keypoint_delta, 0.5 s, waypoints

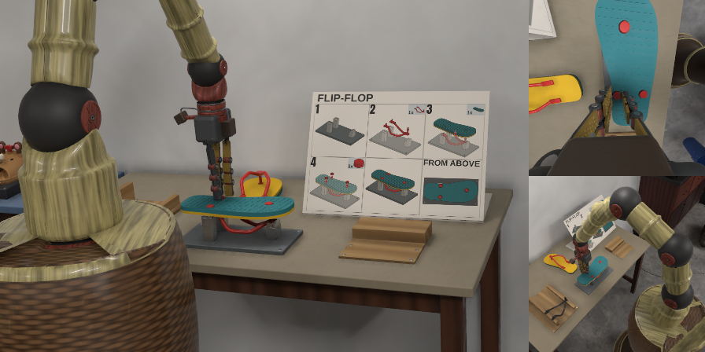R -150 615 1883, 0 100 0, -38 0 -93, 21. Camera 723, -2 30 95, 100 8 0

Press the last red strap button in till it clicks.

R500496500492499481507499519
